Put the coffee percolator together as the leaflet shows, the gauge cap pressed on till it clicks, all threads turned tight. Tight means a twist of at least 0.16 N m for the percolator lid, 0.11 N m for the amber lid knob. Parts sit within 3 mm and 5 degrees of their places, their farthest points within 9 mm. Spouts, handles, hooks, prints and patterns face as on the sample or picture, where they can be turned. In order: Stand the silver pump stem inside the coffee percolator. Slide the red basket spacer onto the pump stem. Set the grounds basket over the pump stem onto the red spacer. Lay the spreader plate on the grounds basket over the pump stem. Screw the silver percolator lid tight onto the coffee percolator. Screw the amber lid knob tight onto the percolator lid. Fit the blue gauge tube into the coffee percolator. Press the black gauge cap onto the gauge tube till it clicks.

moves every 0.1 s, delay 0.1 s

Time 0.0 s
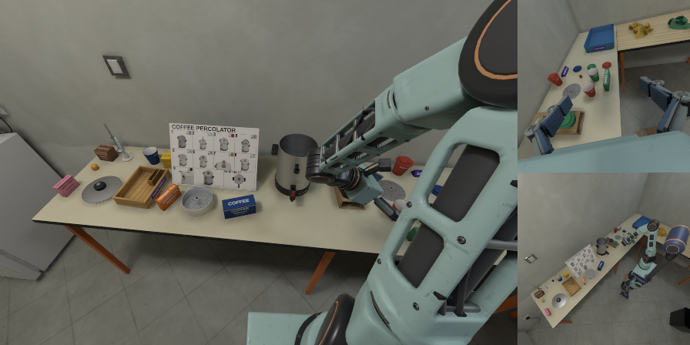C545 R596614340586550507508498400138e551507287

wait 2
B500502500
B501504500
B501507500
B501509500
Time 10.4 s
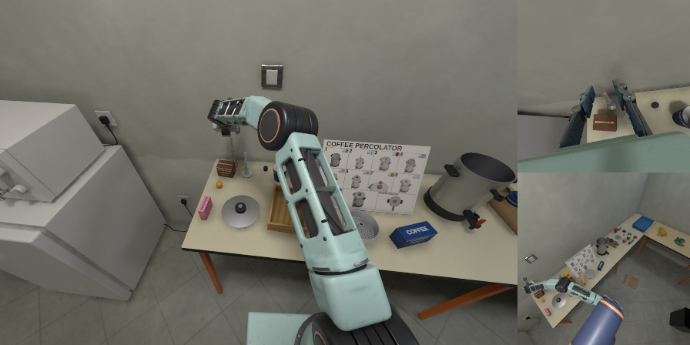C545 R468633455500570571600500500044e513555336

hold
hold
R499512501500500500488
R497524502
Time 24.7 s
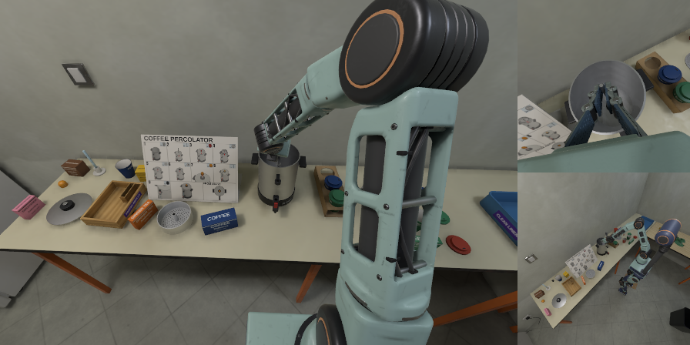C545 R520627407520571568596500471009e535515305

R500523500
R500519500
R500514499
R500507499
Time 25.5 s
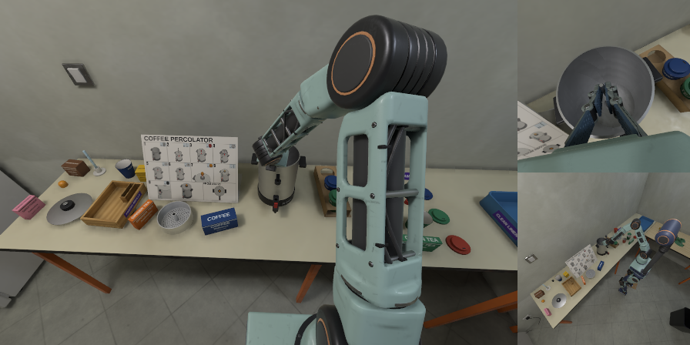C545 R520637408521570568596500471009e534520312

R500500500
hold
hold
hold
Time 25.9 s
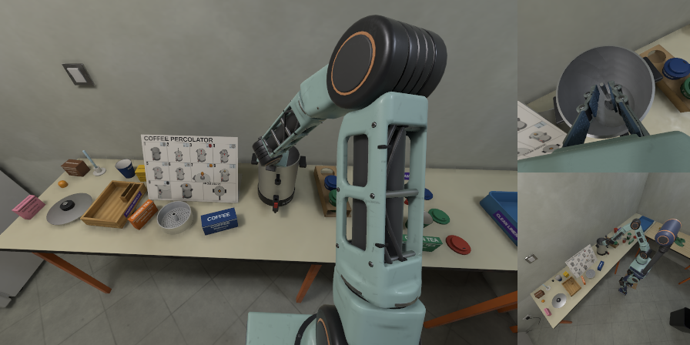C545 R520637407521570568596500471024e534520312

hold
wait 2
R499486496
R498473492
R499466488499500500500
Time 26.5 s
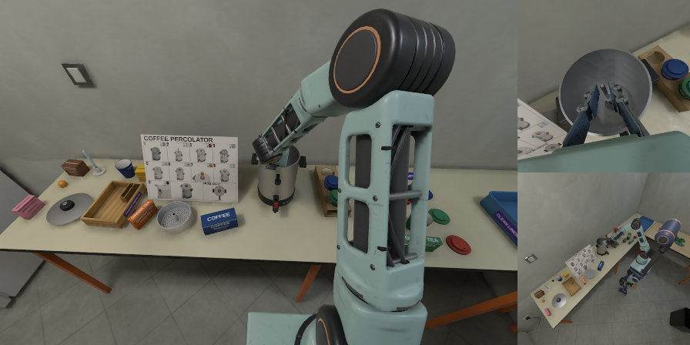C545 R520633406521570568596500471024e534519310

R503467488499501500531
R512471489499503501500
R520476489498504501500
R526483490497504501500
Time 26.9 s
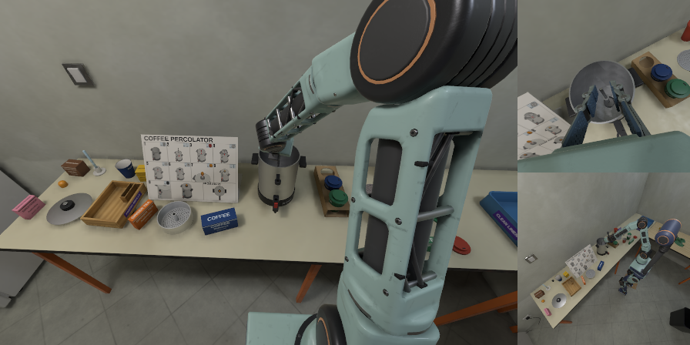C545 R523619401522571567595500469036e534510298

R529489492497505500500
R534496493497505500500
R539501493497505501500
R547505494497506502500
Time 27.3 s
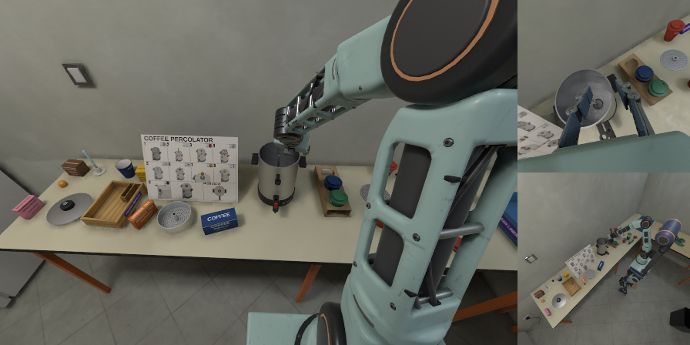C545 R537615397525575562593500462055e537507290

R551508494497507502500
R552511495497507501500
R553513495496507501500
R554515495496507502500
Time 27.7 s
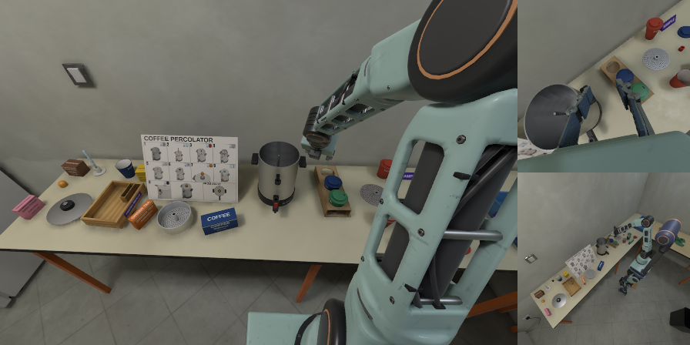C545 R559619395529578556588500453055e542507289

R553515496497507502500e523507509
R552515496497507501500e524509509
R552515496497507501500
R553516496497508502500
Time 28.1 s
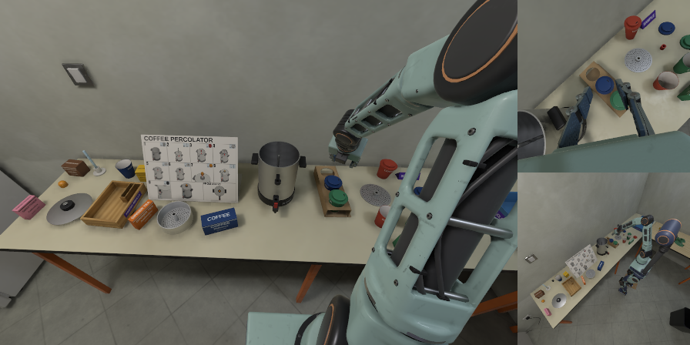C545 R583626393532582548583500444055e552510293

R552516497497507502500
R553517496497507502500
R552517497498507502500
R552518497498507502500
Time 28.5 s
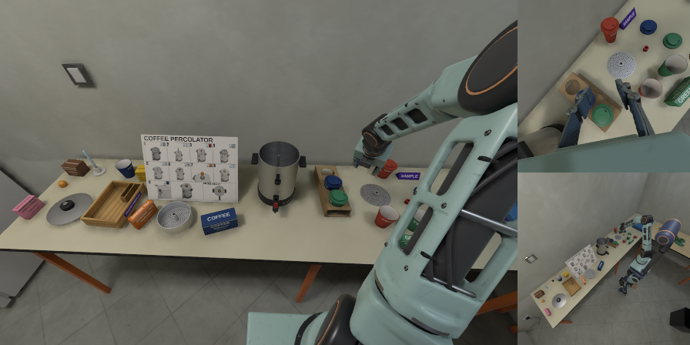C545 R606633391534585540576500436055e564516297

R552519497497507502500
R551520497497507503500
R551521497498507503500
R550522497498507502500
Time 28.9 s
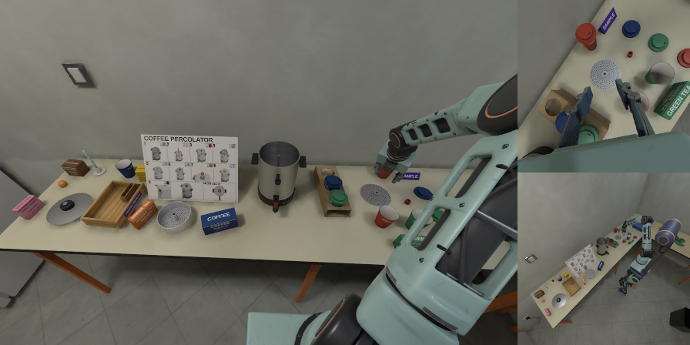C545 R629642389534588533569500428055e580526300

R547523497498506502500
R543524498498506502500
R540526498498506502500
R537529499499506502500
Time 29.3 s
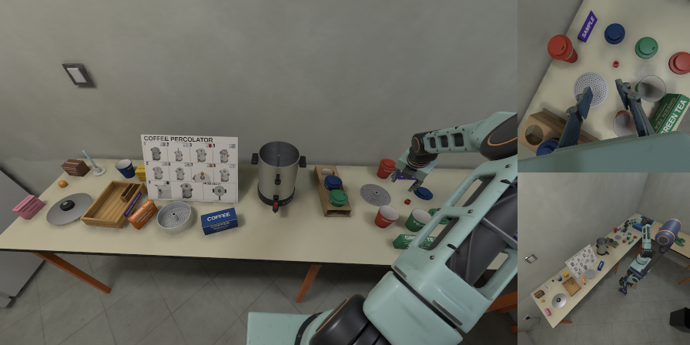C545 R649653388533591526562500421055e593541302

R535532499499506502500
R532534499499506501500
R527534500499505501500
R518527501
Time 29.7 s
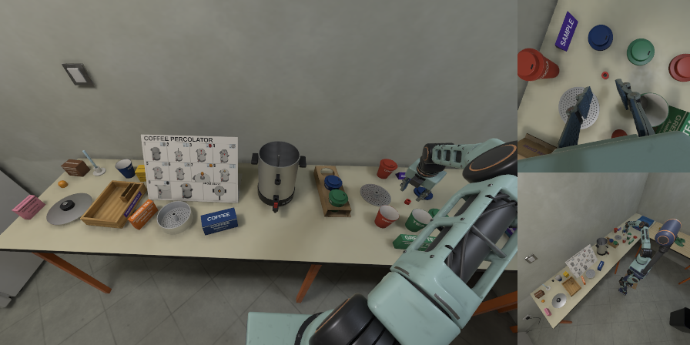C545 R664667387532593521554500416055e602558306

R508517502
R502509501500500499500
R500504501
hold
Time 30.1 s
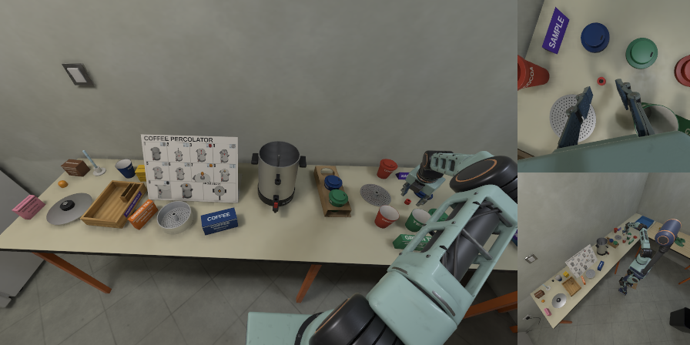C545 R668674387532593520553500415055e604568308

hold
hold
R503502504
R507504508500500500488
R507506508
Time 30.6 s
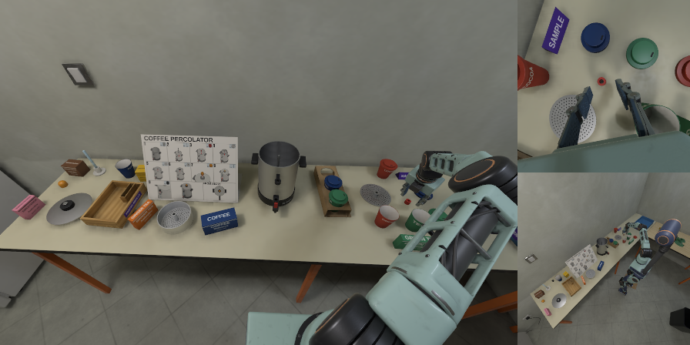C545 R668675388532593520553500415055e604570309

R506507506
R505510504
R504513502
R503515502
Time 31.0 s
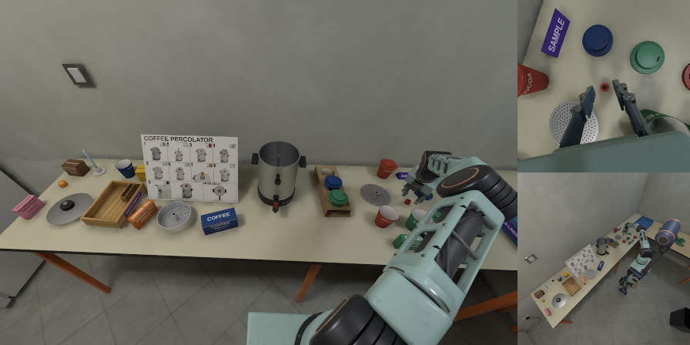C545 R671678391532593520553500415043e604577311

R502513502
R501509501
hold
hold
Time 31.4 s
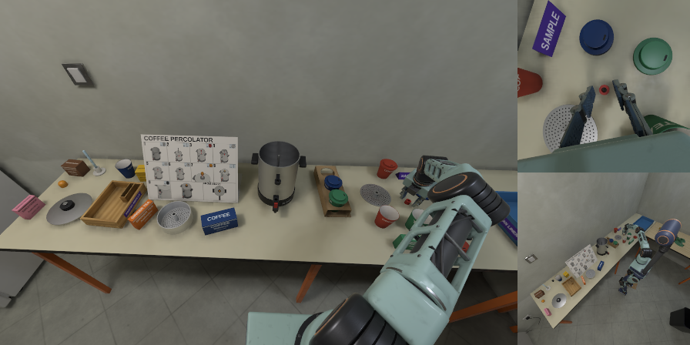C545 R672683391532593520553500415043e603583312

hold
R500500500500501500460
R500500500500501500460
R500500500500500500460
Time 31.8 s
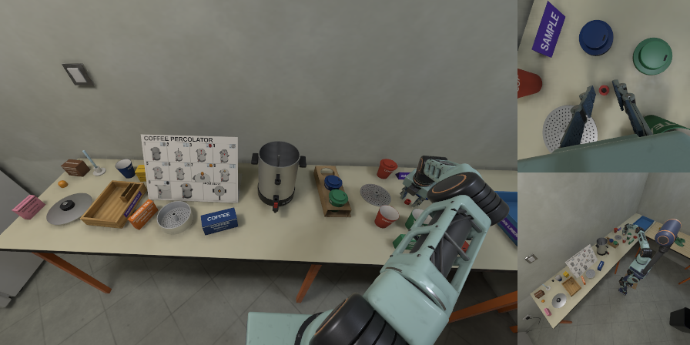C545 R672683391532593520553500415038e603583312

R500500500500500500467
hold
R500500500
hold
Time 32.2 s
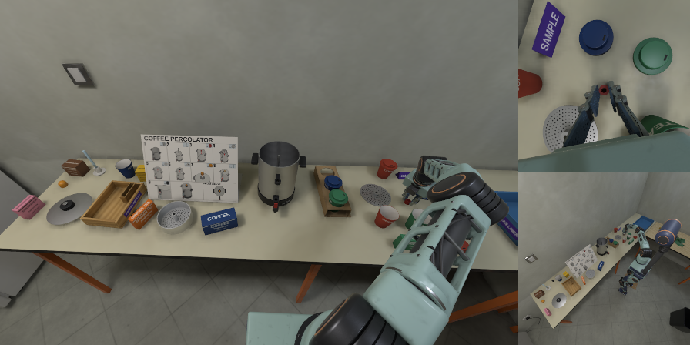C545 R672683391532593520553500415021e603583312

hold
R498486500
R494472501500499500500
R485465502500498500500
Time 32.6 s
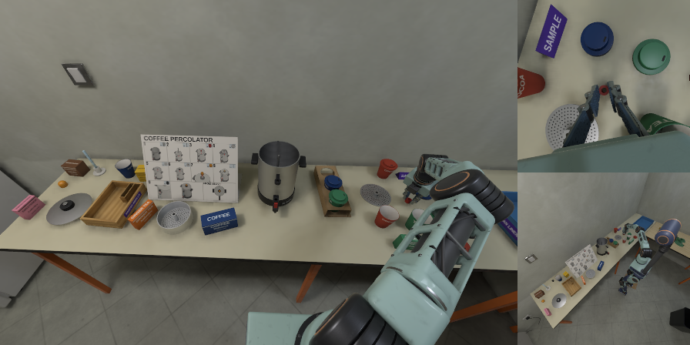C545 R671679392532592520553500415021e603580312

R475466503500496500500
R467463505499495500500
R463462505499495501500e490460492
R463466505499495501500
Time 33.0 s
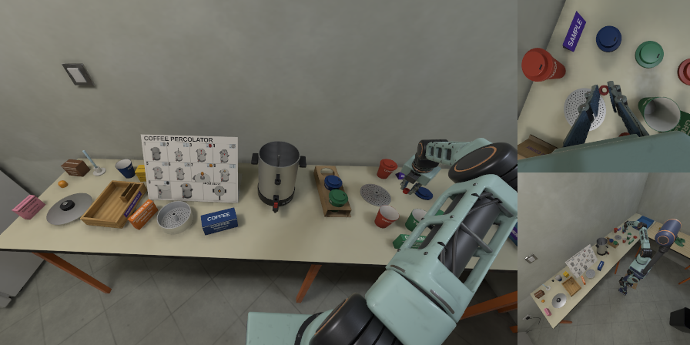C545 R660664393532592522558500418021e600562310

R465471504500495501500
R461472505500495501500
R457472504499495501500
R454473504499494501500
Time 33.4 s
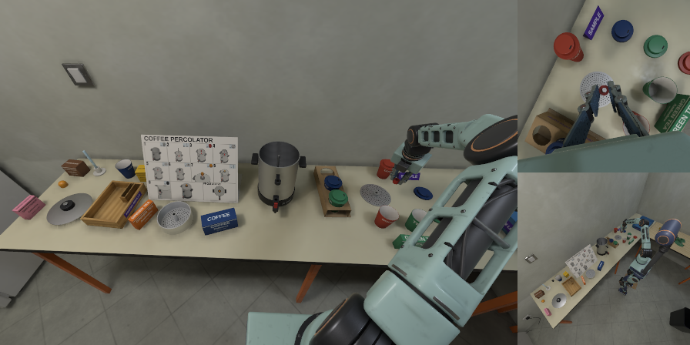C545 R643650395529592524564500423021e594547306

R453476504500494500500
R452478503500495500500
R451478503499495501500
R451479503499494501500
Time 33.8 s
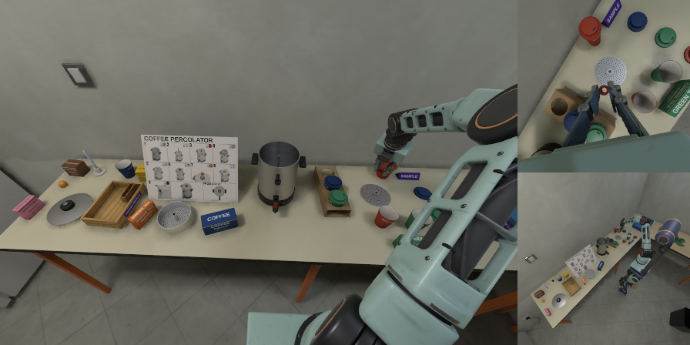C545 R622640397528592527570500429021e585534304

R450480503500494501500
R449481503500494500500
R449481503499495500500
R449482503499495501500
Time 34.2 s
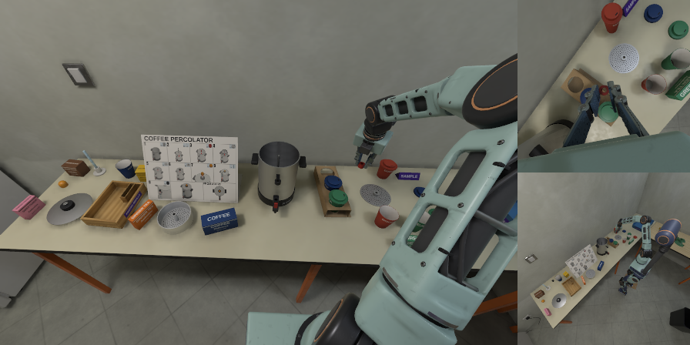C545 R600631398525592529576500435021e575525302

R449483503500494501500
R450484503500494500500
R448484503500494500500
R448485503500495500500e485493499
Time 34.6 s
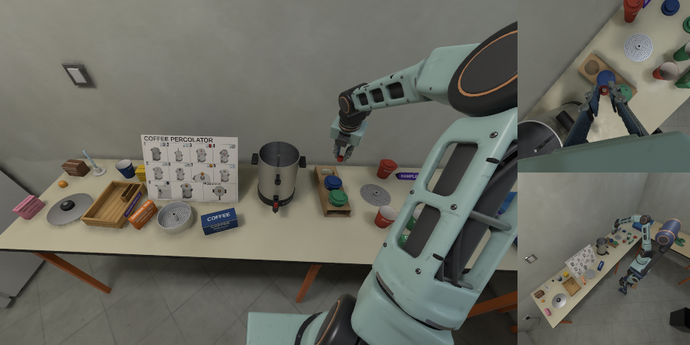C545 R577623400522592531581500442021e566519301

R449486503499495500500e486496500
R450487503499494501500
R448488503500494501500
R449490503500495500500
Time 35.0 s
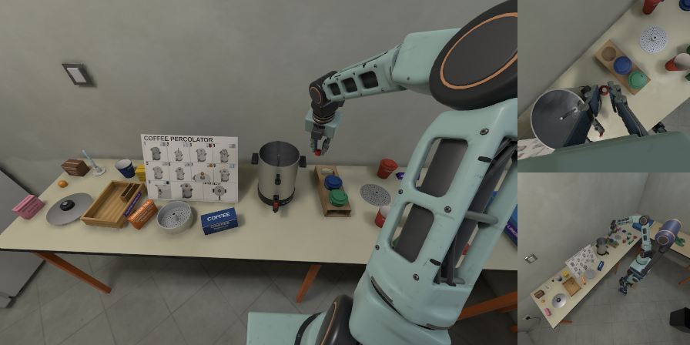C545 R554617401519593532586500449021e559516301

R451494503500495500500
R456499504500495501500
R460502504500496501500
R460505504500496500500
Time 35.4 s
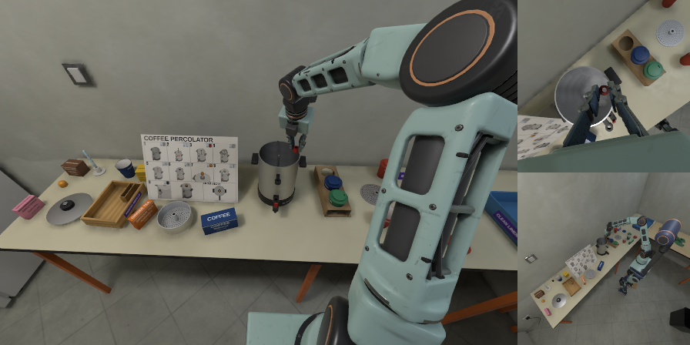C545 R533615403517593533589500455021e551516304

R461508503500495500500
R472510502
R486510501
R496508501
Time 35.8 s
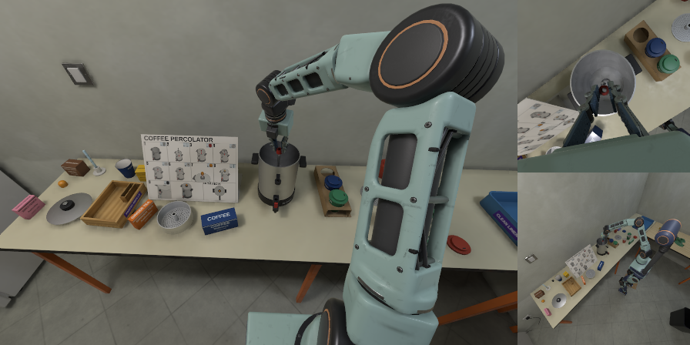C545 R519618404515593534592500460021e546518309

hold
R501501500
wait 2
R500500500
hold
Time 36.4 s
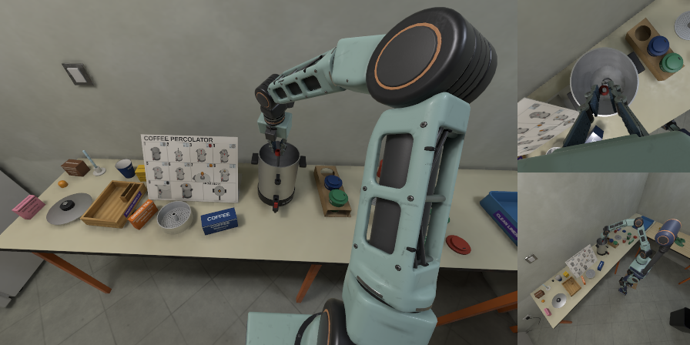C545 R519620404515593534592500460021e546519310

hold
R502503506
R505507512
R505509512
R503510507
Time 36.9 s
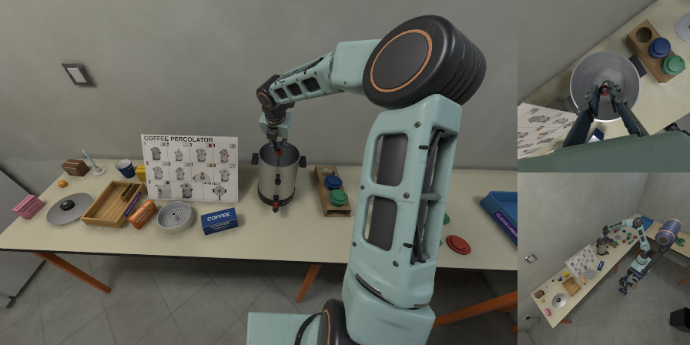C545 R520622407515593534591500460021e546521312

R501510502
R500510501
R500506500
hold
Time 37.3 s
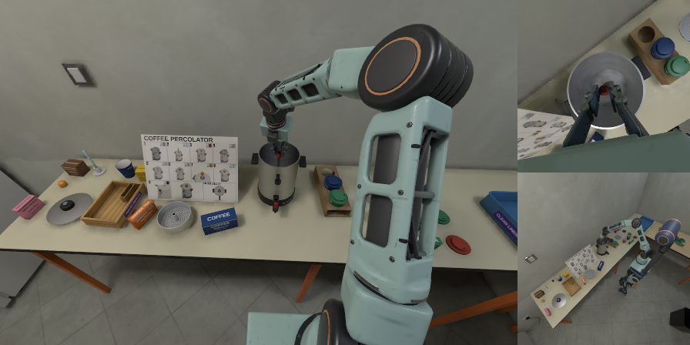C545 R521626409515593534592500460021e546523315

hold
hold
R500509500
R500519500
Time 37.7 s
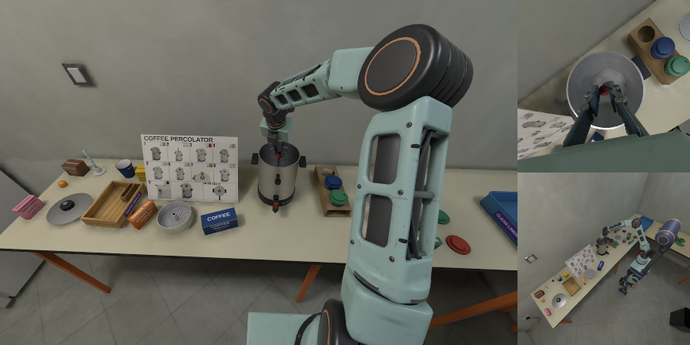C545 R521627409515593534592500460021e546523315

R500524501
R500523500
R499523499
R500523499
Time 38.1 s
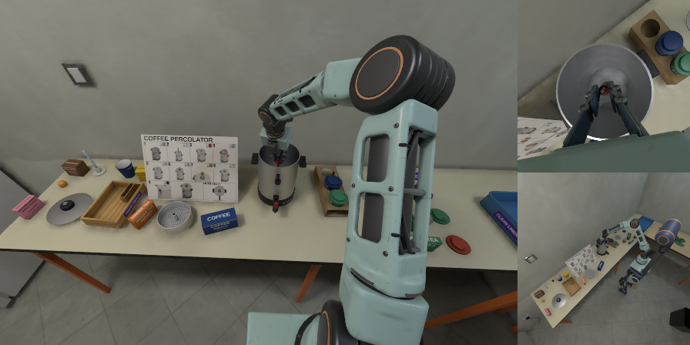C545 R521637409515593534592500460021e545526318

R501520500
R500519500
R500516500e501507507
R500512500e501506505
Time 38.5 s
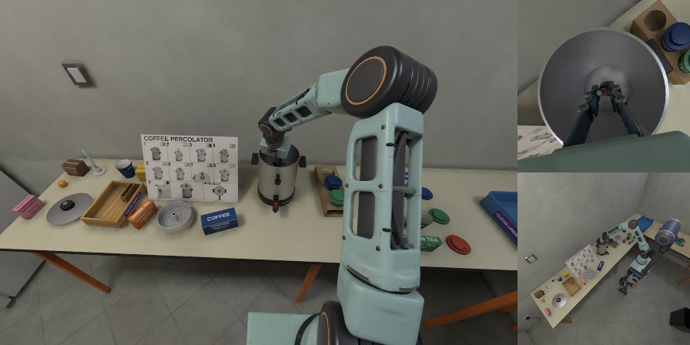C545 R521646409515593534592500460021e544530322

R500506500e500503503
Re500501501
hold
hold
R500501500500500500514
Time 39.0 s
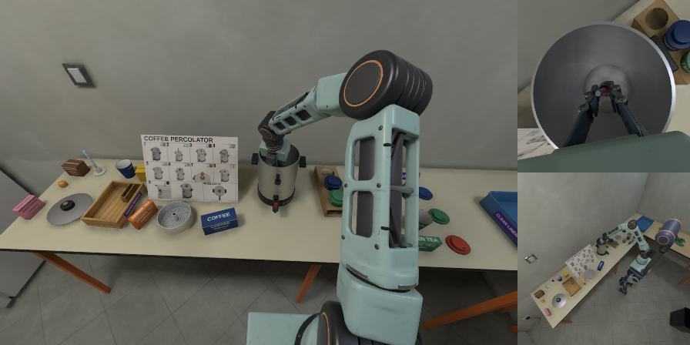C545 R521648409515593534592500460021e544532323

R500500500
hold
hold
hold
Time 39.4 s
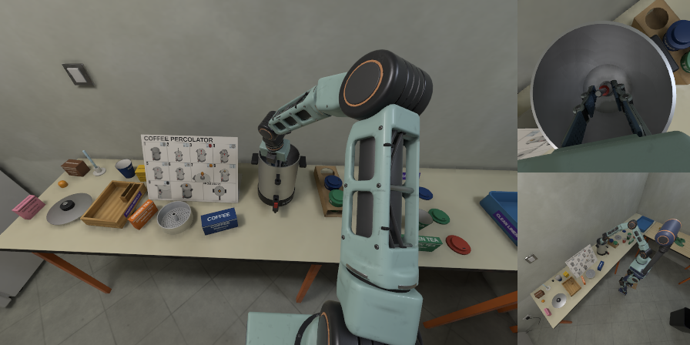C545 R521648409515593534592500460035e544531323

hold
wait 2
R499486498
R499471497
R499464497
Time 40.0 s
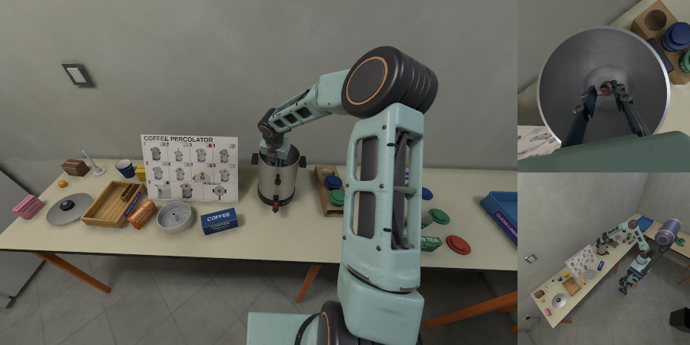C545 R521644408515593535592500460035e545530322

R498463497
R498463496500499500500
R496463496500497500517
R491469494500495500500
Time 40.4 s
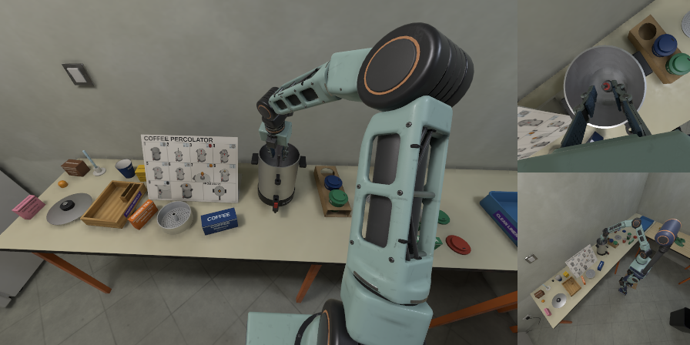C545 R520627407515592535592500461035e546523314

R485476492501494499500
R478483489501493499500
R473488487501492500500
R470493487501491500500
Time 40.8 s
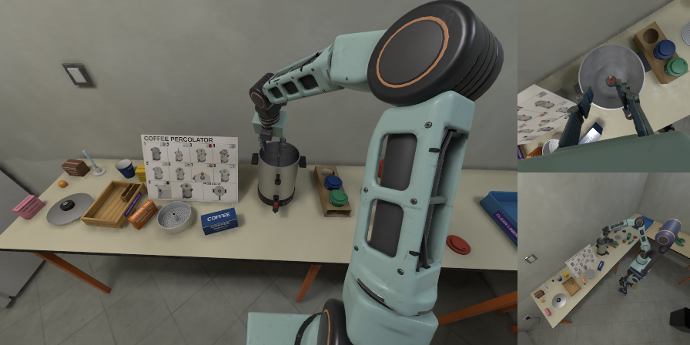C545 R512617403512592538595500470052e545518308

R468498485501491499500
R462504484502490500500
R458509482502489500500
R456513481502488500500e489501502
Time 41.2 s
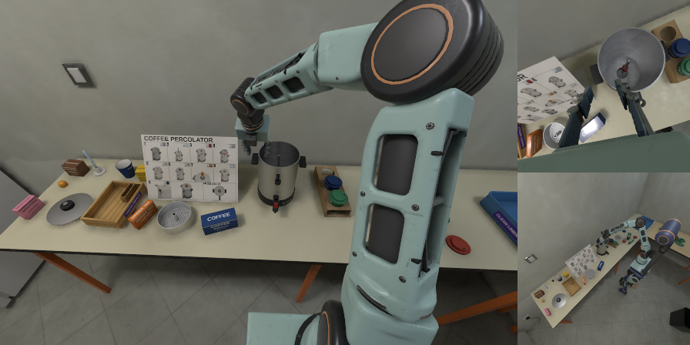C545 R496617396506591542599500485052e540515305

R454516480502487500500e488503505
R452519479502486500500
R453520480502487500500
R453522480502486501500
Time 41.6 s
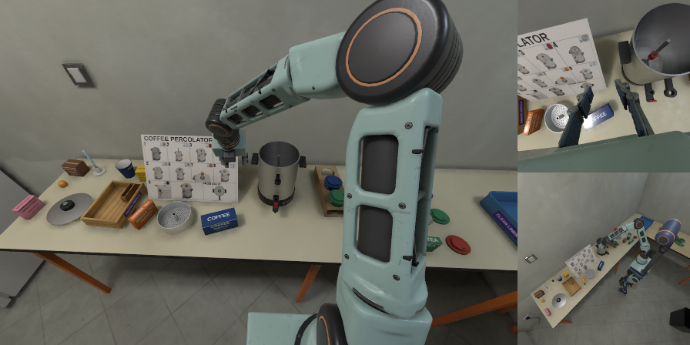C545 R476625387499589545600499504052e534516307

R454522481502486501500
R455523481502487501500
R453524481502486501500
R455525482503487501500
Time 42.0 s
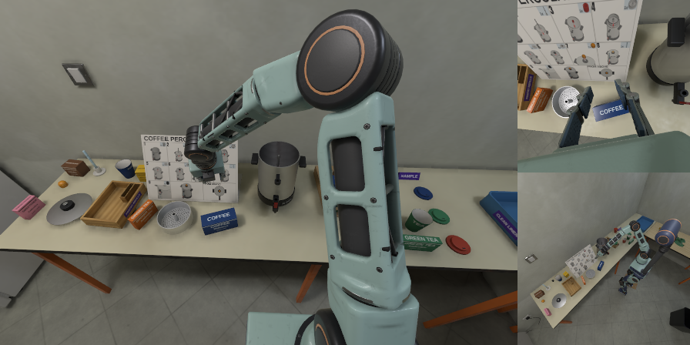C545 R455635379489588546597499525052e525520311

R456526482503487501500
R457528483502486501500e477520514
R457530485502486502500e477523516
R458531486502487502500
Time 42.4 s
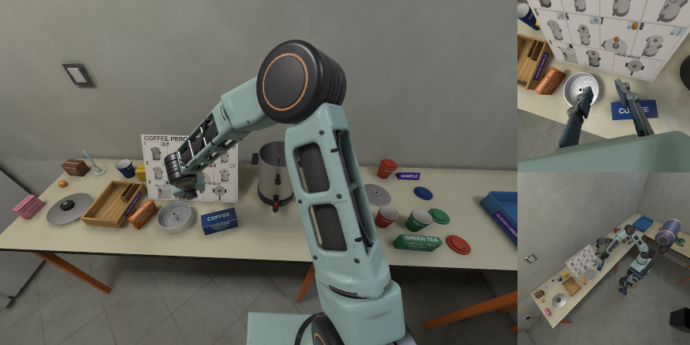C545 R436647372478586546590499544052e513527316

R459533486502487502500
R465532489502488502500
R473530493501491502500
R484523497500495501500
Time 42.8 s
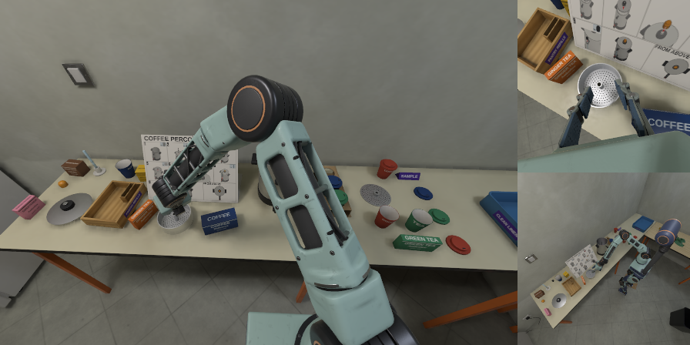C545 R419661366468584543580499560052e502538322

R493515500
R498508501
R500504501
hold
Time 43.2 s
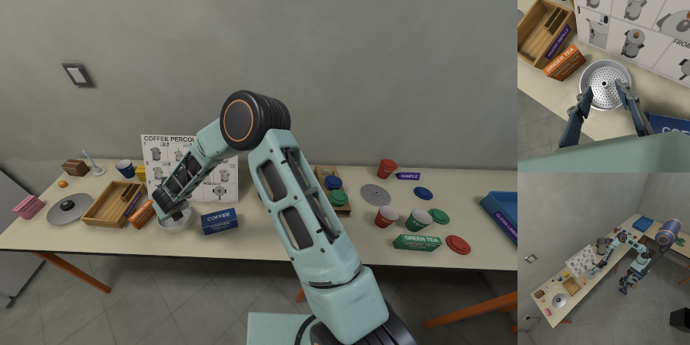C545 R416668366466584542578500562052e498545325

R500500500
hold
hold
R497505505501500500488
R494510509
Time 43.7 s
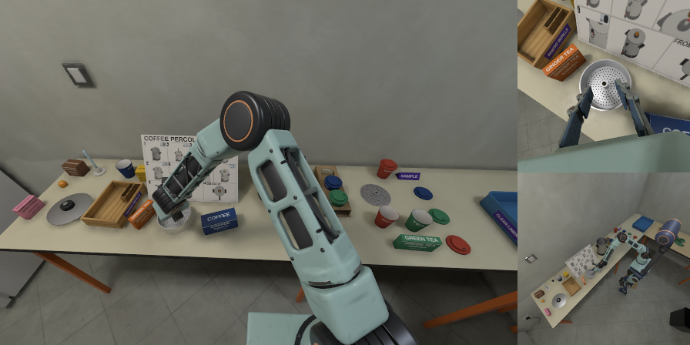C545 R416668367466584543578500562052e498545325

R493512509
R495511506
R497511504e499512506
R498513503
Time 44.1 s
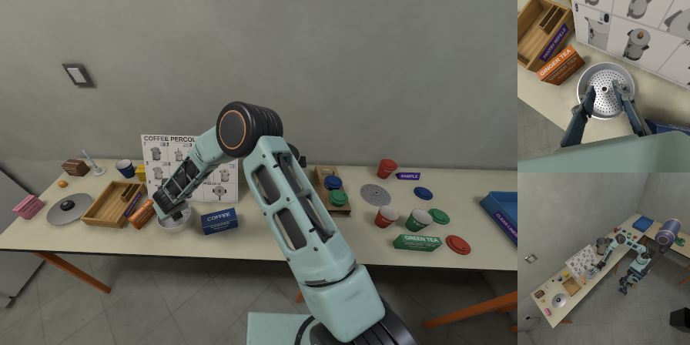C545 R413673370467584543578499562040e495550327

R498514504
R498514502
R499510501
hold
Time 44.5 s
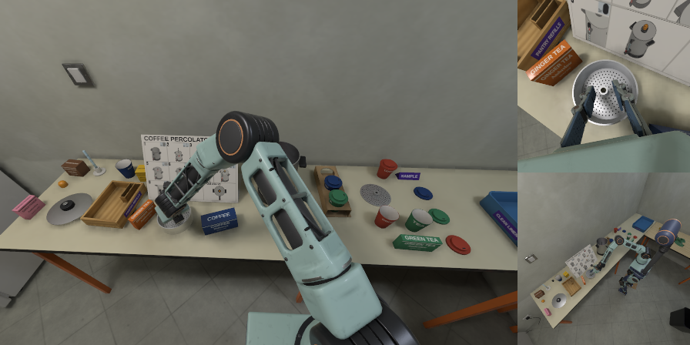C545 R412679371467584543578499562040e494556329

hold
hold
R500500500500500500460
hold
hold
